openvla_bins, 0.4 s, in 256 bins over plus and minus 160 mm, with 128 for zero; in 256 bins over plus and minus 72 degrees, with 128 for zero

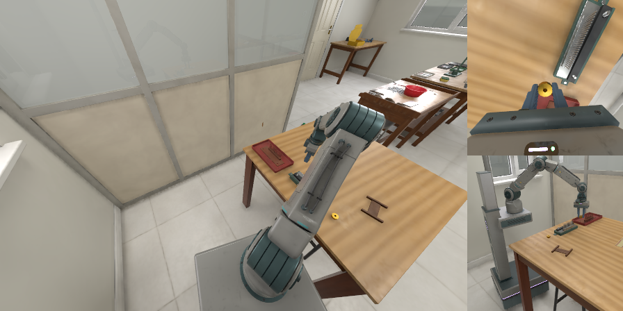R 412 16 869, -1 71 71, -61 56 -56, 27. Base. Camera 1514, 0 -70 -71

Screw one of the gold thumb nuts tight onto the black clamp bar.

108 146 110 128 72 72 0 128 128 128
